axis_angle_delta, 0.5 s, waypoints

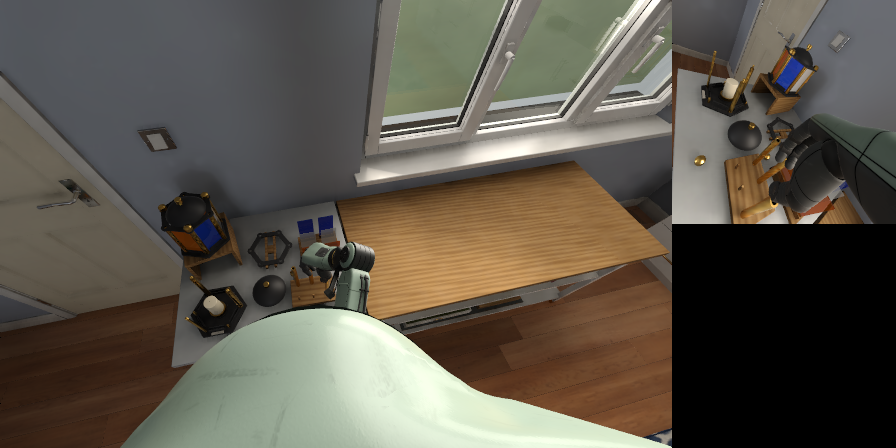R 484 -19 959, 1 2 -100, 74 68 2, 30, tips 20 31 149, 31 81 150, 8 81 150, -13 48 79. Base. Camera 101 -13 1787, 56 -10 -82, -18 -98 0

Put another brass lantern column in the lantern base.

position: -0.1 -3.1 -2.0; rotation: -0.80 0.60 0.02 1.0; thumb: -0.1 -0.1 0.0; index: 0.0 0.1 0.0; middle: 0.0 0.0 0.0; ring: 0.0 0.1 -0.1
base: 0.0 0.0 0.0
